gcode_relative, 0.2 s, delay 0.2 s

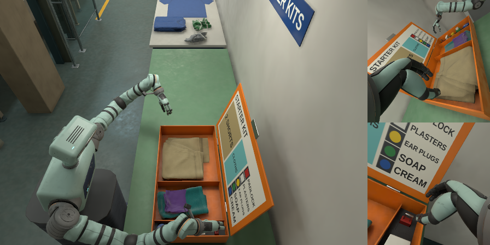R 728 -217 173, 26 30 -92, 96 -16 22, 46, tips 12 10 104, 18 69 105, 4 68 105. L 490 419 242, 16 -20 -97, -62 74 -26, 32, tips 13 -17 104, 18 -62 105, 3 -62 105. Base. Camera 587 -566 1238, 1 67 -74, 100 0 0

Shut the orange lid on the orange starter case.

T1 G91 G1 X-0.3 Y-5.2 Z8.4 A6.5 B-0.9 C-1.2 S46.2
T2 G91 G1 X0.0 Y0.0 Z0.0 A0.0 B0.0 C0.0 S32.3
